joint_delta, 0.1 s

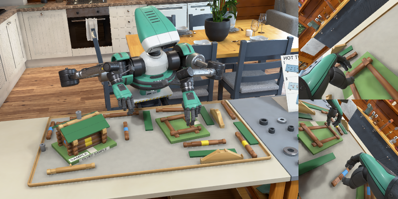R joints 134 90 -91 128 87 -76 28, 483 -300 925, 0 -1 -100, 98 20 0, 32, tips 15 23 125, 23 70 126, 6 70 125, -10 40 66, -22 39 60. L joints 109 10 -74 74 56 -82 50, 662 -63 896, 1 1 -100, -98 20 0, 26, tips 16 -26 124, 24 -67 125, 6 -67 125, -10 -42 57, -22 -41 52. Torso joints 103. Base. Camera 1822 -694 1627, -85 32 -42, 37 93 -4

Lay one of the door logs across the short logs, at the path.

R506407491455473491579499t500500500i500499500m500501500r500500499l500500500 L488574530563555519392499t499499500i500501500m500500500r501502504l501501505 B500500500
